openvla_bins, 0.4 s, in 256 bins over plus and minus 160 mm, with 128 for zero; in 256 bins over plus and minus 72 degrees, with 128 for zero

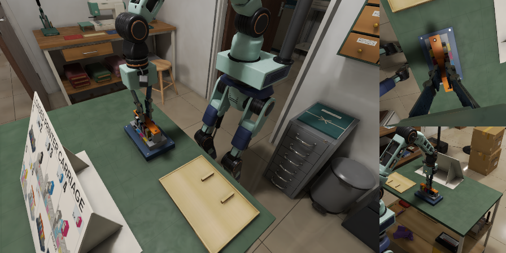R -159 -42 664, -3 77 63, -79 37 -48, 15. Base. Camera 530, 4 -76 -65

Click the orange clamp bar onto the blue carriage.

128 127 127 128 128 128 101 128 128 128
